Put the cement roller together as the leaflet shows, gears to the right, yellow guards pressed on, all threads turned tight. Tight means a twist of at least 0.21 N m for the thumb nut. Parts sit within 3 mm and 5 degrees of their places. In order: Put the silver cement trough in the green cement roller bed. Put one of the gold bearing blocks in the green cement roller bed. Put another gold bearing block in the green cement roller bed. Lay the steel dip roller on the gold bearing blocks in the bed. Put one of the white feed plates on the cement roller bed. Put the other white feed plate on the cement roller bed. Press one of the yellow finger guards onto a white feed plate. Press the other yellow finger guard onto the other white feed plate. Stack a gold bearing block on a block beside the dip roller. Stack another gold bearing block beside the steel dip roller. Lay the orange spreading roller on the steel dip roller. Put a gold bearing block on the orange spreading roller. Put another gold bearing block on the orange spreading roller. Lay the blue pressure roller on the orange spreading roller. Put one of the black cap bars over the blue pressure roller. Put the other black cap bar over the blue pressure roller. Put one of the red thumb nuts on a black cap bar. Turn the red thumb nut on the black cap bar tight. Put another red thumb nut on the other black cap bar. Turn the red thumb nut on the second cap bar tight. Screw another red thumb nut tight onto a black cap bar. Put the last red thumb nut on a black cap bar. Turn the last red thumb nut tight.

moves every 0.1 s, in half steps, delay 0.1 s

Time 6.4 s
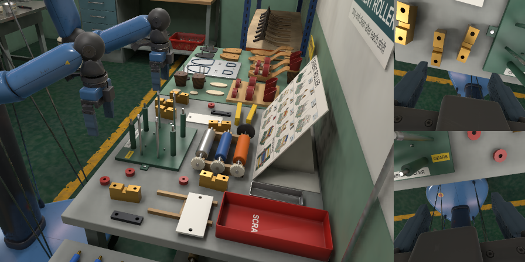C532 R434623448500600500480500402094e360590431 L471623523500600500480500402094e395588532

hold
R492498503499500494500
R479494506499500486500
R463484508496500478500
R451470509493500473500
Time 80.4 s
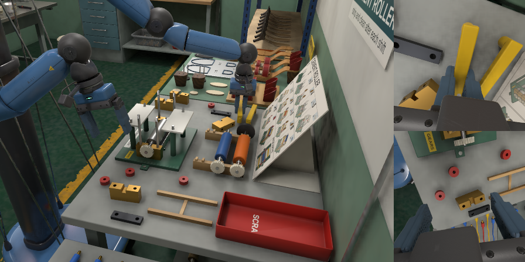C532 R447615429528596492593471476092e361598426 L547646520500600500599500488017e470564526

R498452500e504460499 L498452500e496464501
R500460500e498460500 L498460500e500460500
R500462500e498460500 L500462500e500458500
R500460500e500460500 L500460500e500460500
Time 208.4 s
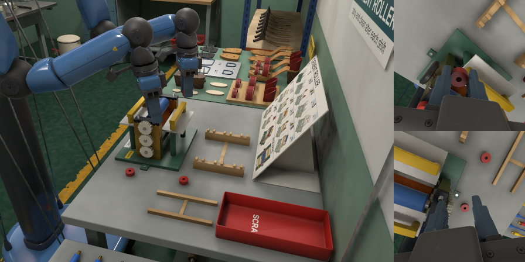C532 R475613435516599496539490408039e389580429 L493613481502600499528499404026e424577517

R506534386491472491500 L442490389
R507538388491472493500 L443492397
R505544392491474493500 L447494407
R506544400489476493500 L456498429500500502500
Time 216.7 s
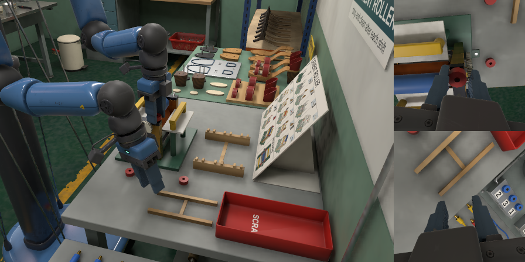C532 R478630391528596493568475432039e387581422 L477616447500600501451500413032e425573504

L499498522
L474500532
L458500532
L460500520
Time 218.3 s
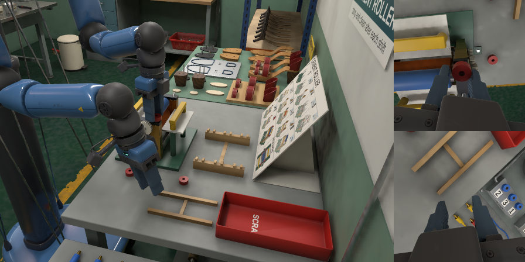C532 R478630390529596493568475431039e387581422 L471616451500600500450500413031e419577509

L522500469
L540500468
L545500476
L528498496
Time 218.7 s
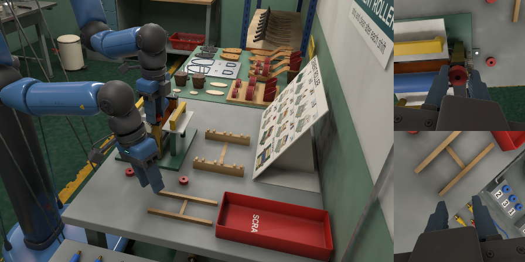C532 R478630391528596493568475432039e387581422 L476617447500600501451500413032e425573504

L504498518
L480500531
L460498532
L457500524
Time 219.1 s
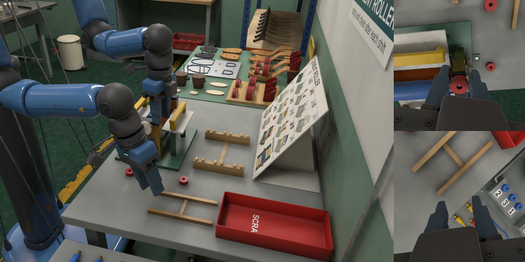C532 R478630389528596493568475431039e387581422 L476617449500600499450500413032e421576508

L469500506
L492500485
L518500469
L525500478
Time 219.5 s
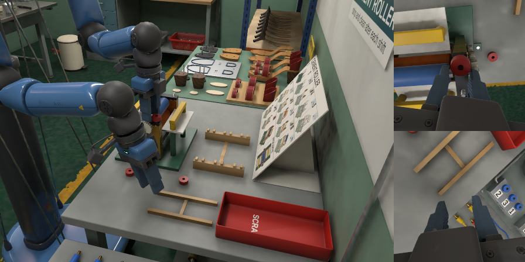C532 R478629391529596493568475432039e387581422 L471617450500600500451500413032e421575507

L517500494
L506500503
hold
hold
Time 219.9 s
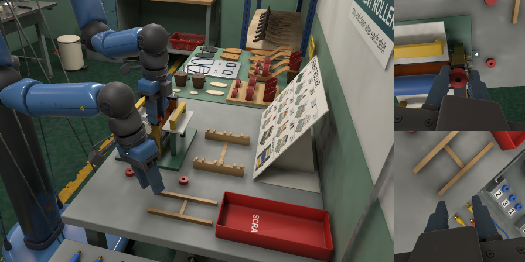C532 R478630390528596493568475431039e387581422 L475617448500600500450500413031e422575506

hold
hold
hold
hold
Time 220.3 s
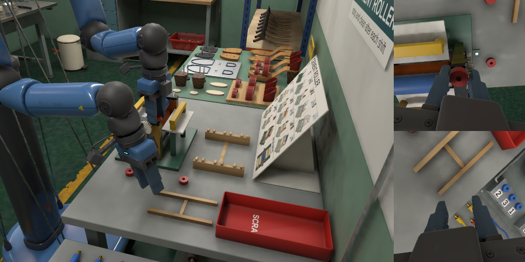C532 R478630390529596493568475431039e387581422 L474617449500600500450500413031e422575506

L500500500
hold
hold
L500498502500500500479
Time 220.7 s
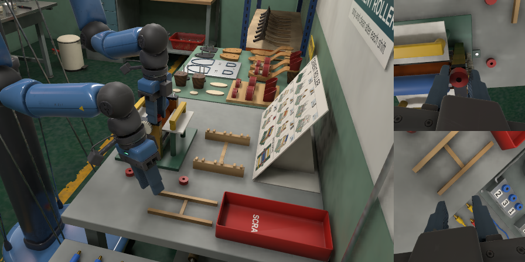C532 R478630390528596493568475431039e387581422 L475617449500600500450500413031e422575507

hold
hold
hold
hold
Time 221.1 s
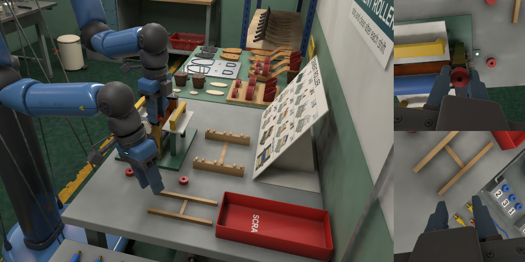C532 R478630390528596493568475431039e387581422 L475617449500600500450500413026e422575507

hold
hold
hold
L500500500500532500500
L500500500500566500500
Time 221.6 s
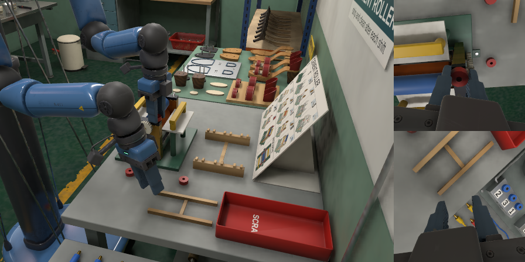C532 R478630390529596493568475431039e387581422 L475617449500600500447500415026e422575507

L500500500500576500500
L500500500500574500500
L502500500500566500500
L502500502500558500500
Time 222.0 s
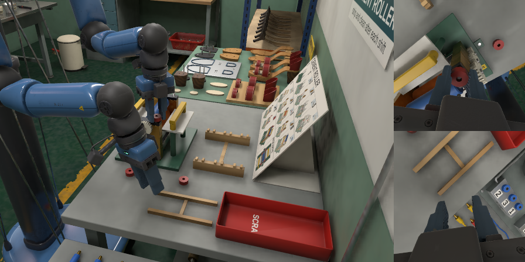C532 R478630390529596493568475431039e387581422 L475617449500600500410500456026e422575506

L502500502500554500500
L502500502500552500500
L500500500500552500500
L502500500500554500500
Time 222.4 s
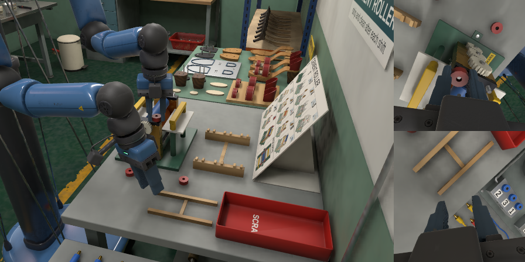C532 R478630390529596493568475431039e387581422 L475617449500600500400500496026e422575507

L502500500500554500500
L502500502500554500500
L502500502500554500500
L502500502500552500500
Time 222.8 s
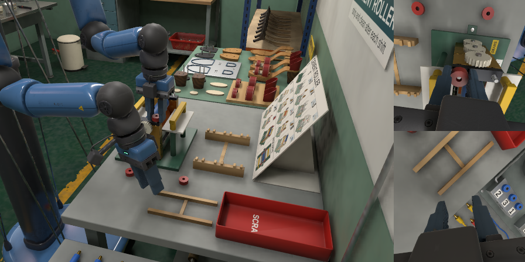C532 R478630390529596493568475431039e387581422 L475617449500600500408500540026e422575506

L502500500500540500500
L502500500500528500500
L500500502500490500500
hold
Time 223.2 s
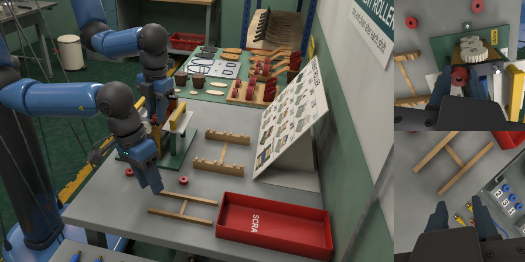C532 R478630390529596493568475431039e387581422 L475617449500600500415500552026e422575506

L500500500
hold
hold
L500500500500518500500
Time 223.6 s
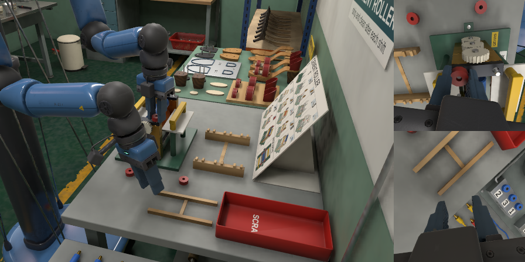C532 R478630390529596493568475431039e387581422 L475617449500600500413500550025e422575507

L500500500500534500500
L500500500500528500500
hold
hold
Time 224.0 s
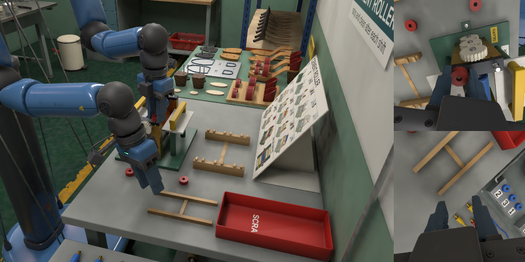C532 R478630390529596493568475431039e387581422 L475617449500600500421500561025e422575507

L500500500500506500510
L500500500500506500508
hold
hold
hold
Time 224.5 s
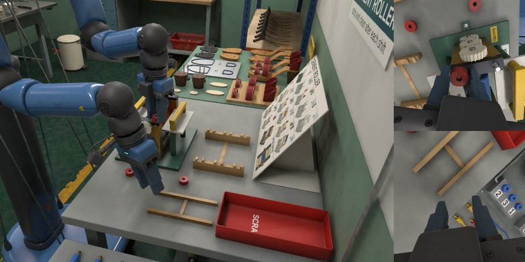C532 R478630390528596493568475431039e387581422 L475617449500600500422500563035e422575507

hold
hold
hold
R501500504
R511508519501500504500
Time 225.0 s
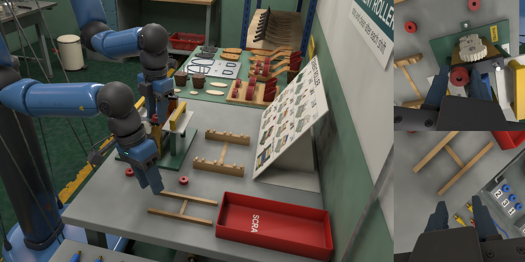C532 R478630390528596493568475431039e387581422 L475617449500600500423500564033e422575507

R522518539503500510500 L500496500
R533526560504500516500 L500484500
R541532573505500520500 L500474502500498500500
R544536581505500522500 L502476514498492498500
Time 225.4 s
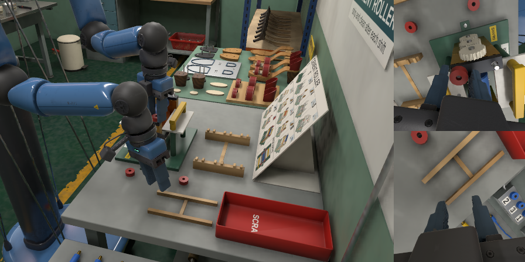C532 R483635400520598495570482431039e396579422 L475614449500600500423500564033e422575506

R544536583505500520500 L504482528495486497506
R539532577506500517500 L503488550493474495500
R533526566506500515500 L500490575491462493500
R523518547504500512500 L497494595491452495500
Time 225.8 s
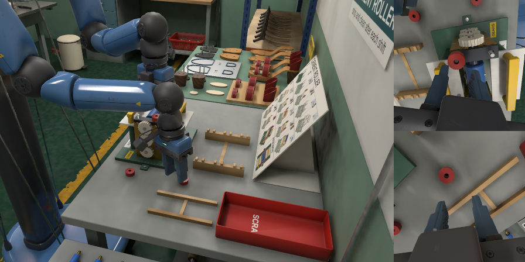C532 R492642416506600498572494431039e409575424 L475611455503600497416504554033e420577511

R514510530501500508500 L497494607490448497500
R506504515 L495494612490446497500
L495496612490446499500
L495502612490446499500
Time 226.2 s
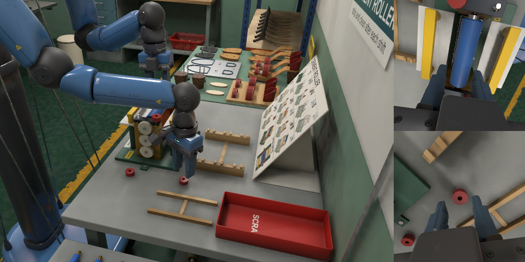C532 R495645424499600499572500430039e417570426 L474609481509599490401510512039e405582528

L496508614490446499500
L497522611488446500500
L501538607488448500500
L500550603488450502500
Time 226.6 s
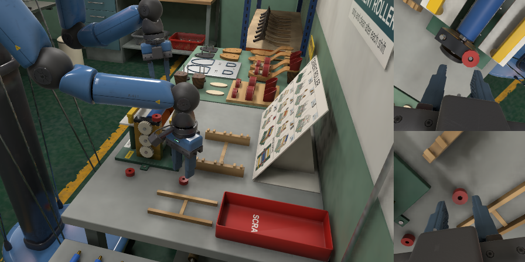C532 R495645424500600500572500430039e417570426 L473613506514598485405509470039e390582534

L499558597488450502500
L500558589488454502500
L501552579488460502500
L503542562492470501500
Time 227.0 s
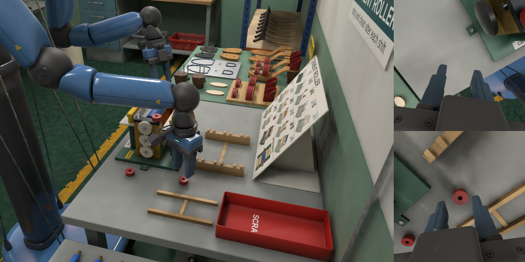C532 R495645424500600500572500430039e417571426 L473624527519596480422503438039e383581530

L502530542494480501500
L501516522498490500500
hold
hold
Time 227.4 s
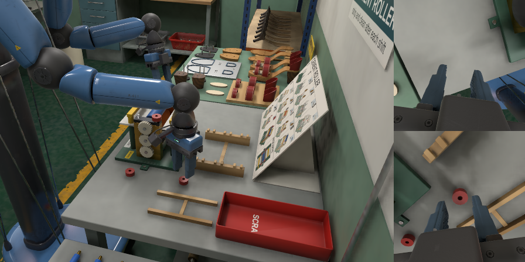C532 R495645424500600500572500430039e417571426 L473630535521596479431499428039e383580528

hold
hold
R500520500
R500540500
